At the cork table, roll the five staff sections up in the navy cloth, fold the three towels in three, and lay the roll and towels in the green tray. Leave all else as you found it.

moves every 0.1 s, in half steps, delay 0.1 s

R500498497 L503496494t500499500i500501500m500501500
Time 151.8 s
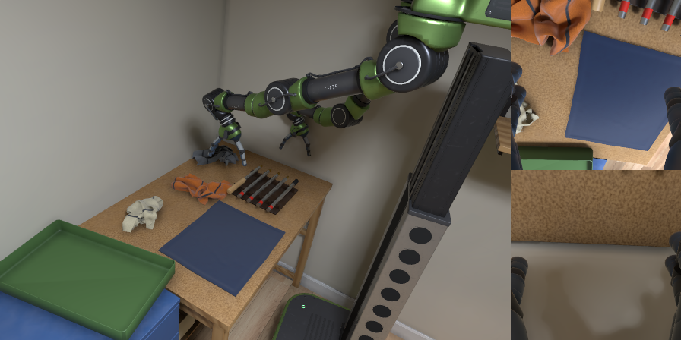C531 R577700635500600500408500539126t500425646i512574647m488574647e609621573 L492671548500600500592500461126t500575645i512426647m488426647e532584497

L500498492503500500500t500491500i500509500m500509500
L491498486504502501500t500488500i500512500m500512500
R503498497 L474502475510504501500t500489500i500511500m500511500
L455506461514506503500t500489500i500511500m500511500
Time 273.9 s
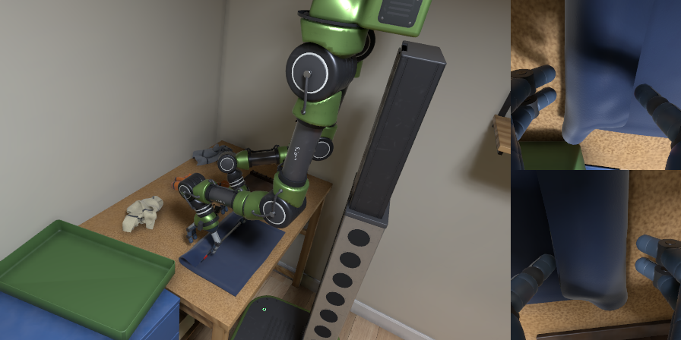C531 R504719519493600505414491551074t500454645i512545647m488545647e576637532 L478719475492600505586509449073t500546646i512455647m488455647e535638433

R506468497507500513500 L506468497507500513500
L501484499
R500492500 L501494499
hold
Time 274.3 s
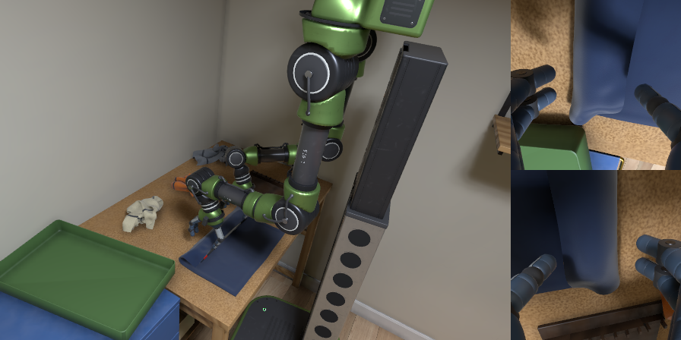C531 R505713519484598509416482550074t500454645i512545647m488545647e583638533 L479713475484598510584519450073t500546646i512455647m488455647e541638428

hold
hold
hold
hold
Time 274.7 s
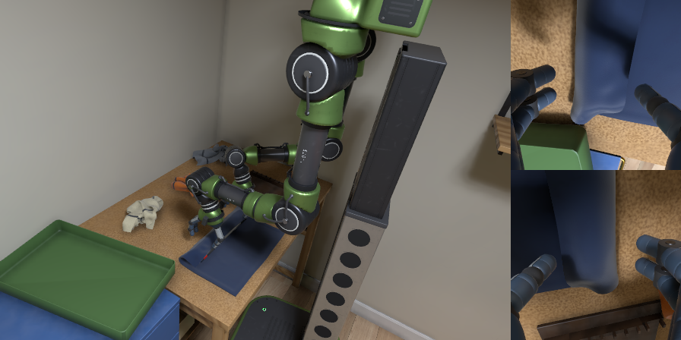C531 R505713519484598509416481550074t500454645i512545647m488545647e583638533 L479713475484598510584519450073t500546646i512455647m488455647e541638428

R510498496501500501500t500508500i500493500m500492500 L508496494t500493500i500507500m500507500
R518496490t500513500i500488500m500488500 L517494489t500488500i500512500m500512500
R540492480t500512500i500488500m500488500 L535492476501500501500t500488500i500512500m500512500
R556490469t500512500i500488500m500488500 L552490464t500488500i500512500m500512500
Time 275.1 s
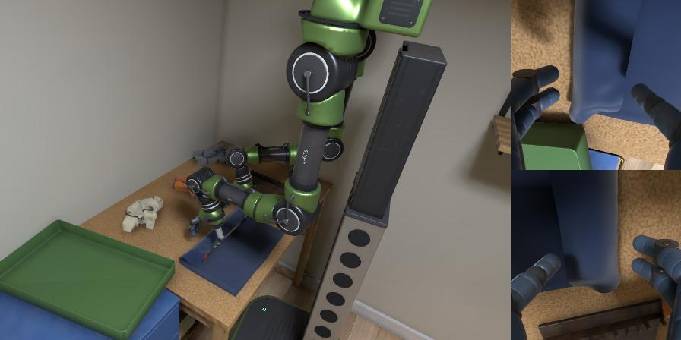C531 R506712518484598510416481550062t500460645i512540647m488539647e584638533 L480712474484598510584519450062t500540646i512461647m488460647e542637428

R575490459501500501500m500493500 L569492453
R586494453t500504499i500496499m500496499 L580494447500500503500t500495499i500504499m500504499
R592502450499500499500t500502500i500496500m500497500 L586502444499500499500t500497500i500503500m500504500
R593512449494500494500t500503500i500497500m500497500 L589510444497500494500t500496499i500503499m500503499
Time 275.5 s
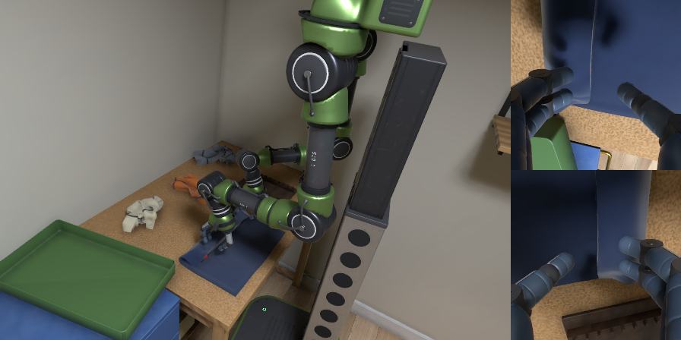C531 R517711512483598511416480550040t500471645i512529647m488529647e594637536 L490711467483598511584520450040t500528646i512472647m488471647e553636420

R590522449493500490500t500508499i500493499m500494499 L589522447494500492500t500491498i500507499m500507499
R587532449491500489500t500500501i500499500m500499500 L587532449493500490500t500498500i500501500m500501500
R586542450493500487500t500505499i500494499m500495499 L585542452493500487500t500494498i500504499m500505499
R580550453491500489500t500499501i500500501m500500501 L580550453493500487500t500503501i500500501m500500501
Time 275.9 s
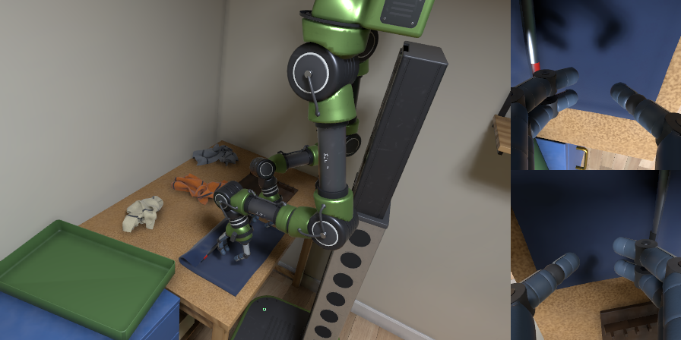C531 R533714503487599508415485550031t500476645i512524646m488524646e601635541 L505714458487599508585516449029t500522644i512476646m488476646e563632411

R562558466491500489500 L561558464494500489500
R538560479493500490500 L539560477494500492500
R517552489i500501500 L518552490497500494500
R506540494 L507540496
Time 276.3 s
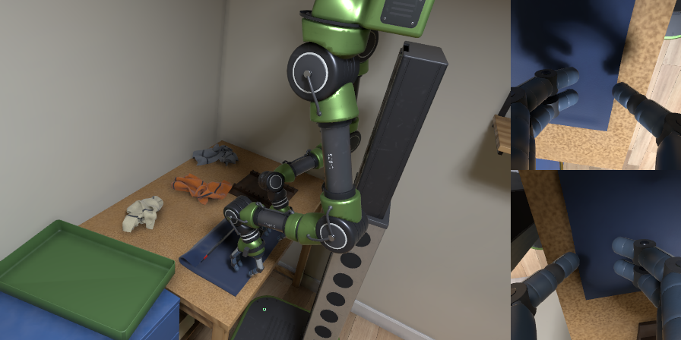C531 R544723496493600505414492551031t500475646i512523647m488524647e601635545 L517724451493600504586508449031t500524645i512476647m488476647e566631408

hold
R500510500 L500510500
hold
hold
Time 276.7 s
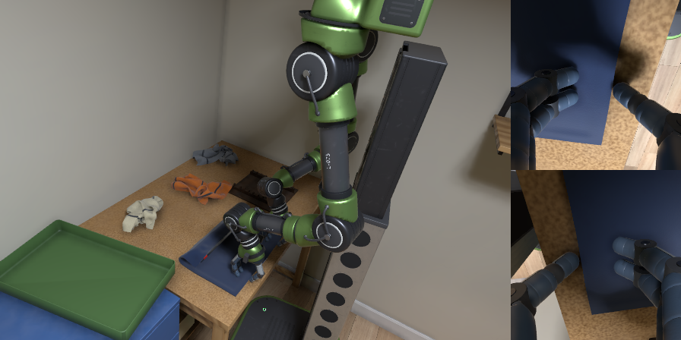C531 R545728496495600503414494551031t500475646i512524647m488524647e599635544 L517728450495600503586506449032t500525645i512476647m488476647e564631409

R497502503t500504500i500495500m500495500 L499504501t500497501i500504500m500505500
R496502504t500505500m500494500 L494504503t500496501i500505500m500506500
R493502504i500494500 L493504504i500505500
R493502504t500505500i500494500m500494500 L492504506t500494500i500506500m500506500
